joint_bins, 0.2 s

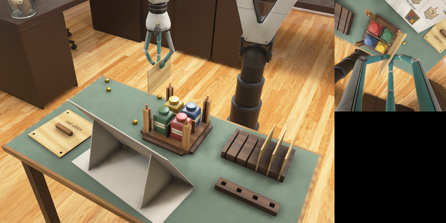R joints 79 77 -69 124 -87 99 -36, 352 -296 1083, 0 1 -100, -12 -99 -1, 0, tips 0 -8 199, 4 4 199, -4 4 199. Torso joints 437. Base. Camera 1285 149 1691, -71 -32 -62, -41 91 0

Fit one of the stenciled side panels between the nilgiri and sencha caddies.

124 129 127 129 125 124 127 34 128 128 128 128 128 128 128 128 128 128 128 128 128
